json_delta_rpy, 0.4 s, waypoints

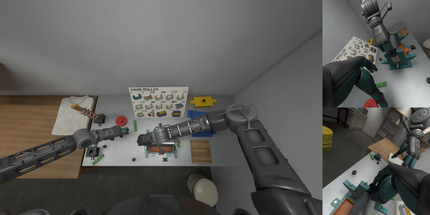R 258 105 956, -3 2 -100, -6 100 2, 21, tips 15 29 125, 24 65 125, 6 65 126, -10 43 56. L 300 268 996, 0 0 -100, -47 88 -1, 89, tips 15 7 124, 24 -95 126, 6 -98 125, -10 -40 66. Base. Head 0 69. Camera 216 0 1723, 36 0 -93, 0 -100 0

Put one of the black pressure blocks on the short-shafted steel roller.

{"right": {"position": {"x": 0.1, "y": -0.3, "z": -0.4}, "grip": 0.37, "thumb": {"thumb_x": 0.1, "thumb_y": -7.2, "thumb_z": -0.1}, "index": {"index_x": -0.7, "index_y": 6.4, "index_z": 0.1}, "middle": {"middle_x": 0.0, "middle_y": 7.1, "middle_z": 0.1}, "ring": {"ring_x": 0.0, "ring_y": -1.5, "ring_z": 4.5}}, "left": {"position": {"x": 0.0, "y": -0.2, "z": 0.0}, "rotation": {"roll": 0.1, "pitch": 0.1, "yaw": -0.1}, "grip": 0.64, "thumb": {"thumb_x": 0.1, "thumb_y": -12.1, "thumb_z": 0.6}, "index": {"index_x": 0.0, "index_y": 16.0, "index_z": -0.5}, "middle": {"middle_x": 0.0, "middle_y": 19.0, "middle_z": 0.0}, "ring": {"ring_x": 0.1, "ring_y": 0.4, "ring_z": 0.2}}}
